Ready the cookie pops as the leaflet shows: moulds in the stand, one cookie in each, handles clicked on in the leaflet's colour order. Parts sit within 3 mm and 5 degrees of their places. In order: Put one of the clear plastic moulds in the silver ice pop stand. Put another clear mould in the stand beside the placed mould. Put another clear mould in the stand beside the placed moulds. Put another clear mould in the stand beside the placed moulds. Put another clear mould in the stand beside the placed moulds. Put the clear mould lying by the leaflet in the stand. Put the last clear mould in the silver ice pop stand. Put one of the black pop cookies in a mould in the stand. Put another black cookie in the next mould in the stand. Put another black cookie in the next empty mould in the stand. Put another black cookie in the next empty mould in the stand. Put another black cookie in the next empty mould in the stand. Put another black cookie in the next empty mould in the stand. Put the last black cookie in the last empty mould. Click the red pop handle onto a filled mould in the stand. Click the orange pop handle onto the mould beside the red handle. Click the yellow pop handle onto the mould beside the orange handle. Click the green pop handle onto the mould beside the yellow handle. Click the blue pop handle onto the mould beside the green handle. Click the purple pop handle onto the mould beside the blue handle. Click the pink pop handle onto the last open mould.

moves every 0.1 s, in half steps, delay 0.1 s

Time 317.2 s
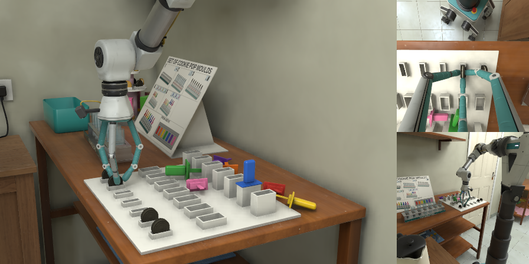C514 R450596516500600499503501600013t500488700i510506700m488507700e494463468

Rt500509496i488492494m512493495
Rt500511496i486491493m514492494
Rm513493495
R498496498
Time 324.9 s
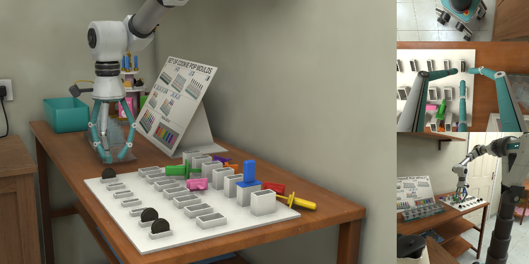C514 R444587529500600500504500600030t500479700i519511699m481510699e494467472

hold
R496500501
R496506501498500498500
R496516501
R496528501
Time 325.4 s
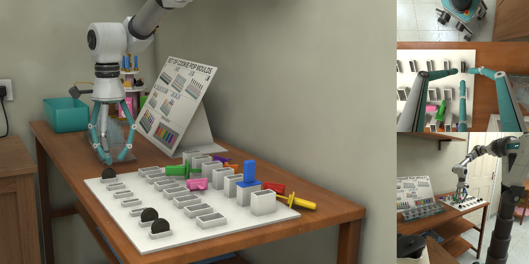C514 R444588529500600499504501600030t500479700i519511699m481510699e494468472

R498536498
R498536498t500503500i498499500m502499500
R497530496t500506500i496498500m504498500
R498520498
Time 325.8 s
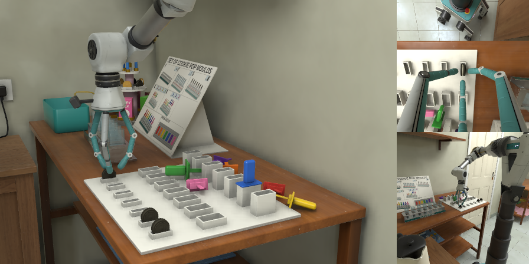C514 R444594529500600499504501600028t500481700i518510699m482510699e494472475

R498510498t500506499i496498500m504498500
Rt500506500i496498500m504498500
Rt500505500m504498500
Rt500504500i496498500m504498500
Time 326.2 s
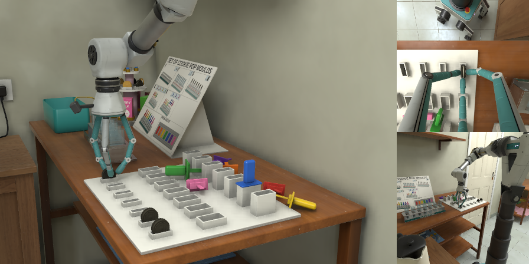C514 R444596529500600499504501600014t500489699i513508699m487507699e493474475

Rt500501500i496498500m500500501
Rt500503499i498498499m503499499
Rt500507497i494496497m508495496
Rt500509497i492494496m511494495
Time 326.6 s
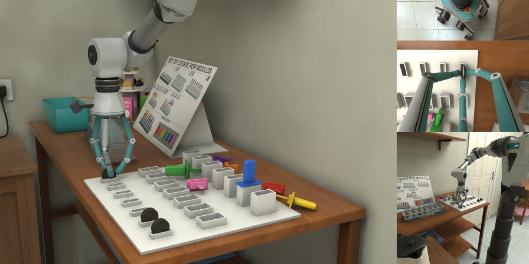C514 R444596529500600499504501600012t500490700i512507700m488507700e493474475

Ri491494496
Rt500507498m508495497
R498488498
R496476499
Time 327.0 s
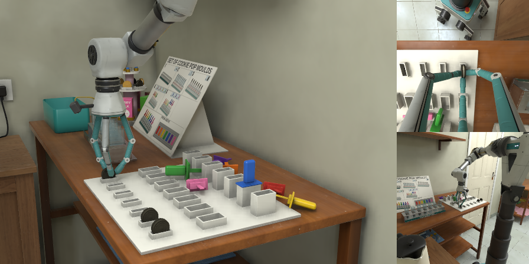C514 R444596529500600499504501600010t500491699i511507699m490506699e493474475

R496452503
R496434511
R493414532
R488404559
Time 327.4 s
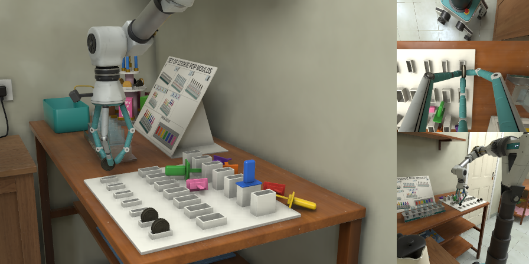C514 R444588530500600499504501600010t500491699i511507699m490506699e494470474

R483402590500502500500
R479412613500504500500
R476434634500506500500
R474458646500506500500e477578605
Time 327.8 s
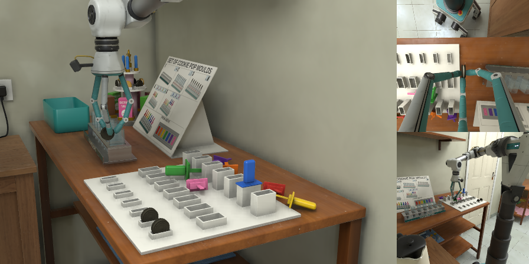C514 R441572546500600499506501600010t500491699i511507699m490506699e493473478

R471480655500506500500e466576621
R472492659502506498500
R472496659
R473498653502504498500t500508497i491493496m509494497
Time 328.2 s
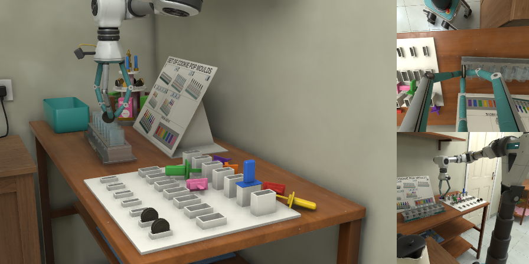C514 R437568574500600499509501600010t500491699i511507699m490506699e488487499

R476506632502504500500t500509497i489492496m511494496
R479514605504504499500t500510496i488491495m512493495
R487518565
R493516534
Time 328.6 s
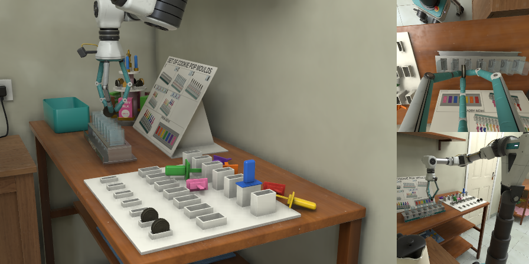C514 R433570597500600499512501599009t500491699i511507699m490506699e477495519

Rt500506498i492494497m507495498
hold
R498500498
hold
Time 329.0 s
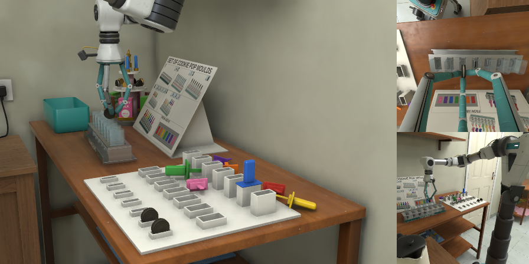C514 R432572600500600500512500599010t500491699i511507699m490506699e475496522

hold
R497498494502502500500t500506498i493494497m507496497
R497500492504502501500t500504499i495495498m505497498
R496506490t500503499i496496498m503498498
R494510491505502503500m503498499
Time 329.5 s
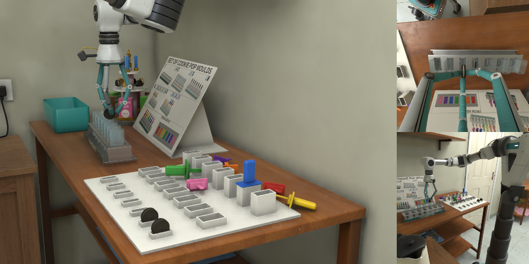C514 R432572600500600501512499599010t500491699i511507699m490506699e475496521

R495520493i496497499
R497526494
R498524498502500500500t500503499i497497499m503498499
R498518498t500502499i497498499m502499499
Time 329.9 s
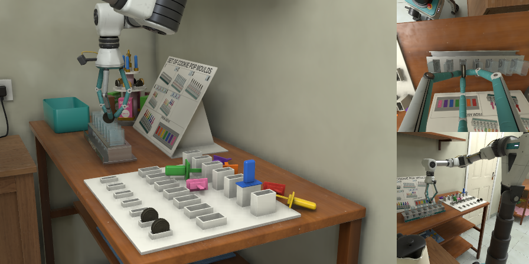C514 R432576599499600503513497599011t500490699i512507699m489506699e476497519

Rt500501500i499499500m501500500
Rt500499500i501500500m499500500
Rt500499500i501501500m499501500
Rt500498500i502501500m498501500
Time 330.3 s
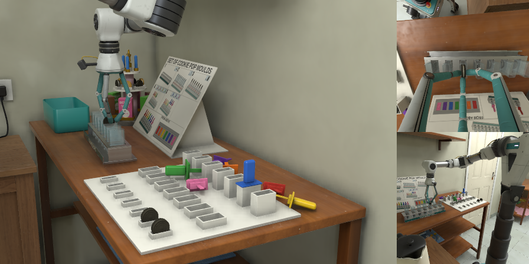C514 R432578599499600503513497599012t500489699i512507700m489506699e476498518

Rt500498500i502501500m498501500
Rt500495500i503501500m497501500
Ri501501500m498501500
Rt500497500
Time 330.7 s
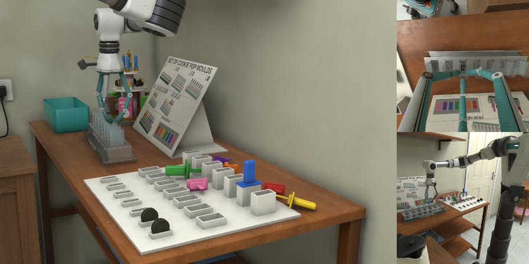C514 R432578599499600504513497599018t500486699i515508699m487508699e476498518

hold
Rt500499500
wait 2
R497488496
R501478492500504500500t500497500i503501500m497502500
R506460473500518500500t500496500i503502500m496503500
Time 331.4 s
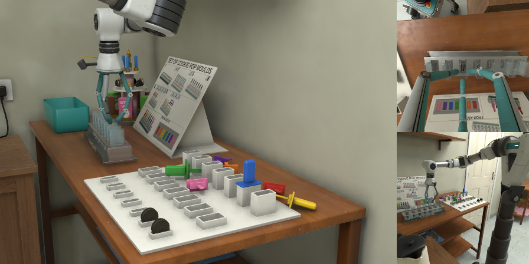C514 R432578599499600503513497599022t500483699i515509700m485508699e476498518

R513448447498534500500
R523446409498558502500
R532454379498576502500i501500500
R539470356498592502500
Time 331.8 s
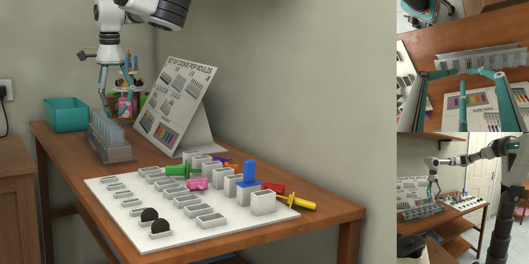C514 R434571591499600503531497595030t500479699i518511700m482511699e481494512

R541484347496598503500
R542492343496602503500
R542496343496602503500
R542496341496602503500
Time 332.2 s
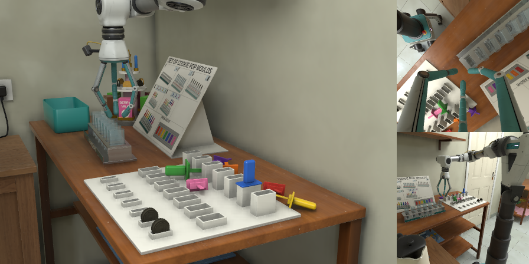C514 R442567565500600503578498563030t500479699i519511700m482511699e491482490

R542496341496602503500
R540496343496604503500
R540496343496604503500e475350391
R540496343498604502500e461356391
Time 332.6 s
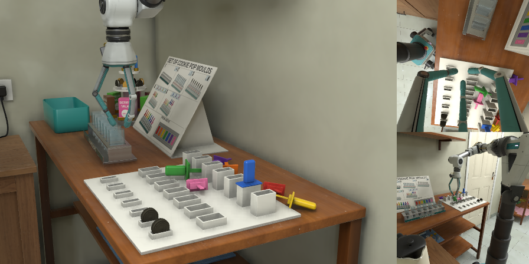C514 R451567537500600502600500505030t500479699i519511700m481511699e493458467

R542498343498602502500
R542502343498602502500
R541512345498600502500
R539528349498598500500e451432437
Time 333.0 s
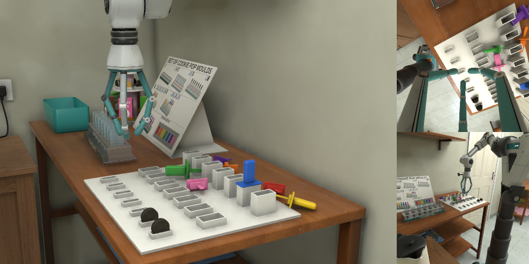C514 R459567510500600502584501445030t500479699i519511700m481511699e486434450

R540542353498596500500e463462451
R539556358498592500500e477486461
R538562364498588500500e489502471
R533564381498576500500e501520480
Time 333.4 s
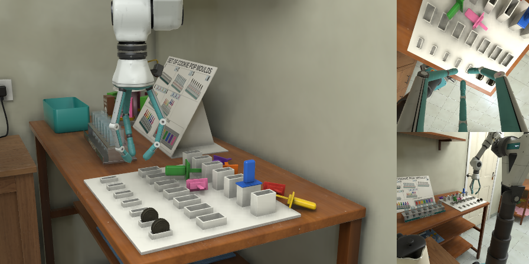C514 R467574484500600501538501408030t500479699i519511700m481511699e478424440

R524558405498562498500
R512546441498540498500
R505532471498520498500
R499516492
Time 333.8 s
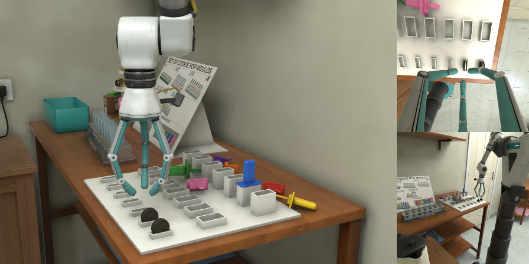C514 R472585465500600501499501400030t500479699i519511700m481511699e478427436

hold
R496500501
R496498501500500500500
hold
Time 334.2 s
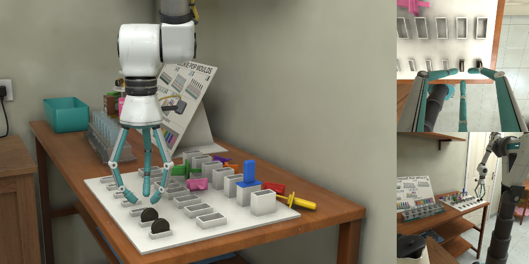C514 R473587464500600500496500400030t500479699i519511700m481511699e479429436

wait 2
R494500501
hold
R494500503
R495502505
R495510507
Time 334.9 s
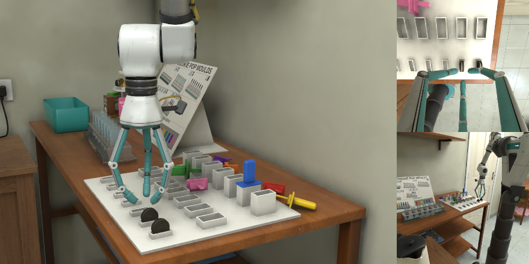C514 R473587464500600500496500400030t500479699i519511700m481511699e479429436

R495520507
R497530505500498500500
R496538503
R496538501t500505500i495497500m504497500
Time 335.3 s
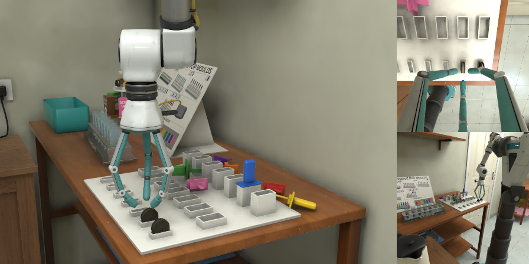C514 R473590465500600500496500400030t500479699i519511700m481511699e481433437

R494532501
R496518501t500505500m504497500
R496508501t500505500i495497500m504498500
Rt500505500m504498500
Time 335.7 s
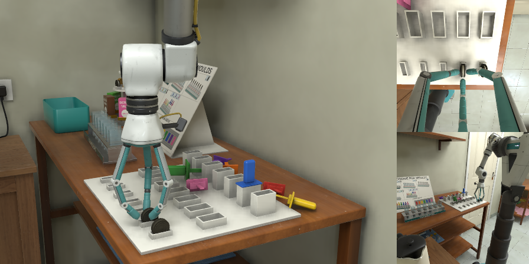C514 R473596465500600500497500400020t500484699i514508700m485508699e483438438

Rt500505500i495497500m504498500
Rt500505500i495497500m504498500
Rt500502499i496498498m503498499
Rt500506497i491495496m508495496
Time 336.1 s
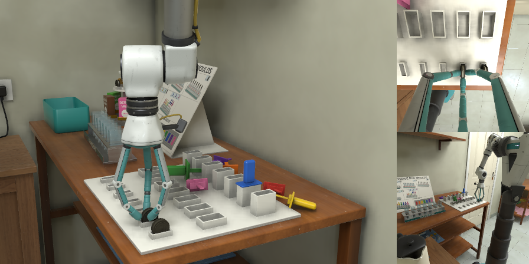C514 R473596465500600500497500400012t500489700i510506700m488507700e484439438

Rt500509496i487492494m513492494
Rm512493495
hold
Rt500509497i488492495
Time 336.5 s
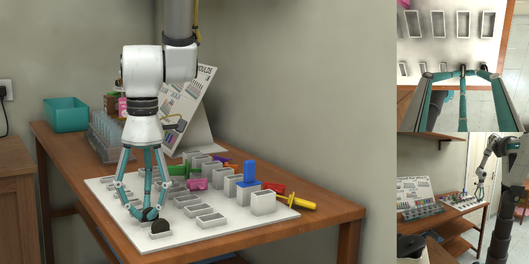C514 R473596465500600500497500400009t500489699i509506699m490506699e484439438

hold
R494500503m512494496
Ri487491494m512494495
R492500503
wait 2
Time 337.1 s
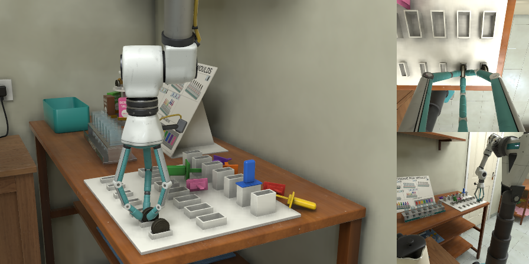C514 R473597465500600500497500400009t500489699i509506699m490506699e484439438

hold
R496490503
R494478503
R495460505
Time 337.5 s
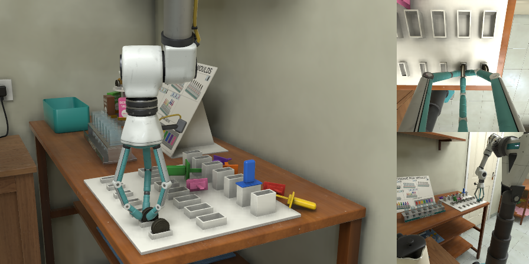C514 R473596465500600500497500400009t500489699i509506699m491506699e484439438

R490446514
R484442537
R475448567500502500500
R462460602
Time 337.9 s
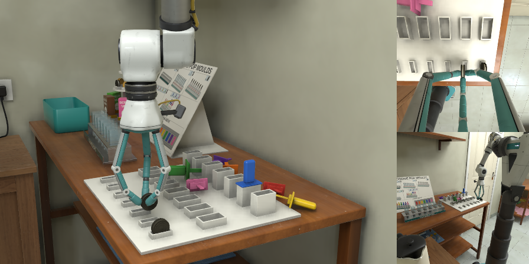C514 R472588468500600500497500400009t500489699i509505699m491506699e481432437

R455470629500504500500e524544520
R450476646e537566536
R450478650500504500500e541578552
R448478651t500510497i488490495m511493496
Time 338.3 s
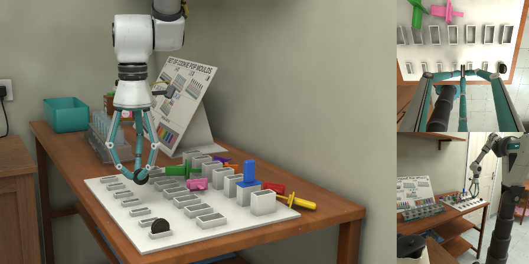C514 R465582488500600500495500400009t500489699i509505699m491506699e483437439

R450478650500504500500
R451478652
R451478652
R448476651502504500500
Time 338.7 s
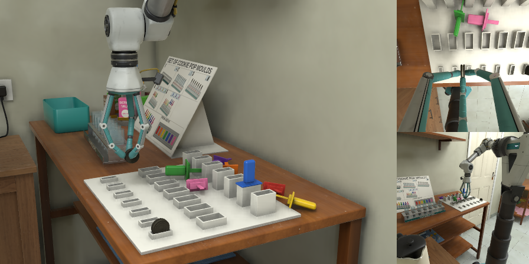C514 R456579514500600500493500400009t500489699i510505699m491505699e491452453

R448476651
R448476649502504498500
R448478649
R450478648500504500500e483570629
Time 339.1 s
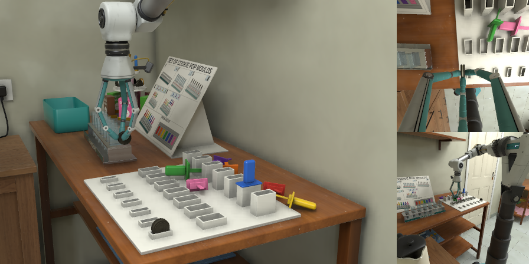C514 R448575541500600500491500400009t500489699i510505699m491505699e494468474

R450476648e475558628
R450476648502504500500e467548627
R451480640e458544623
R457490621e459532604
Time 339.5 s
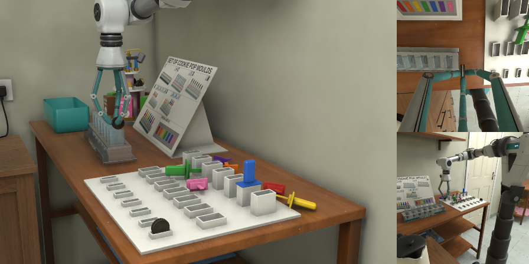C514 R439571568499600500489500401009t500489699i510505699m491505699e490480498

R467500595502502498500e463524581
R479506558e475520547
R488510526e487514520
R495508507e497504505
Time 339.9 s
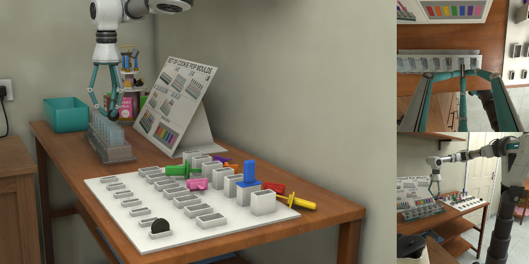C514 R433571587500600499488500401009t500489699i510505699m491505699e482485514

Re502500498
hold
R498498498
hold
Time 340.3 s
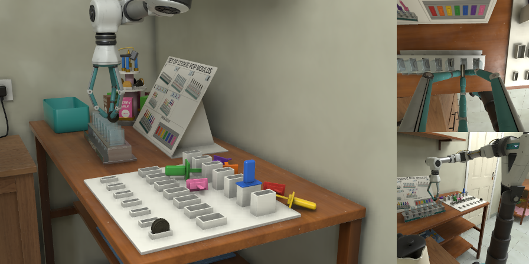C514 R432572588500600500487500401009t500489699i510505699m491505699e482486515

hold
Ri487491494m510493496
R497496496
R497496494
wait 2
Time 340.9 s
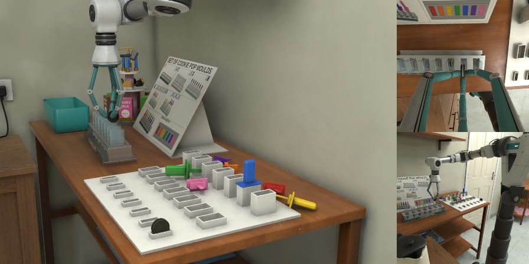C514 R432572588500600500487500401009t500489699i510505699m491505699e482485515

hold
R500498498500500502500t500509497i489492495m508494497
R502500498502502502500t500507498i491493496m505496498
R501504496t500505498i493494497m503497499
R501510496502502502500t500504499i494495498m502498499
